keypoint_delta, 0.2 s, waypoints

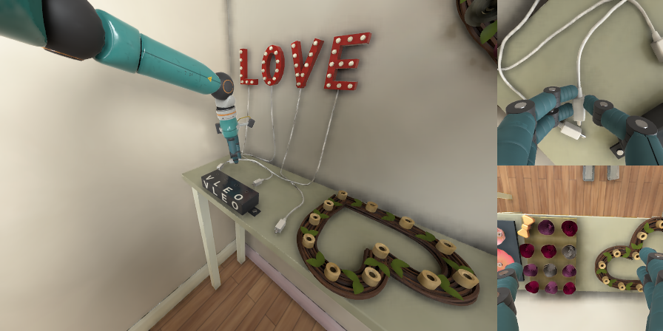R 329 68 14, 0 100 0, -78 0 63, 126, tips 0 -75 146, 12 74 147, -12 74 147. L -46 263 531, 13 99 5, 10 4 -99, 6, tips 0 11 145, 12 -10 146, -12 -13 147. Base. Head 39 29. Camera 310, 0 48 87, 100 0 0

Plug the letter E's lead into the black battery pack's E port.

R500500500 L482494478535492521534491509t500477487i500519491m500519491 B500500500
